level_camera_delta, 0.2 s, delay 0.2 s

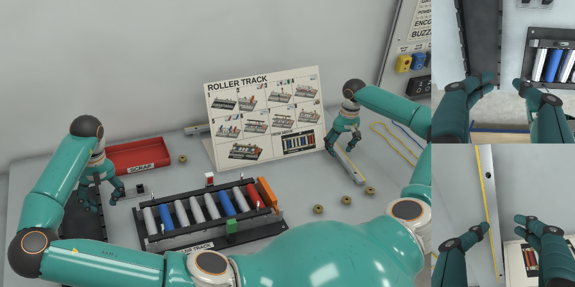R 426 938 1157, -1 100 0, -97 -1 -25, 42, tips 0 -33 146, 12 26 146, -12 27 146. L -289 830 801, 0 100 0, 95 0 31, 31, tips 0 25 145, 12 -24 147, -12 -24 147. Base. Camera 1003, 0 62 78, 100 0 0

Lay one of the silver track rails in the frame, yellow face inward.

R522515509500497499498t500503500i500501500m500501500 L500500500500500500501t500500500i500500500m500500500 B500500500
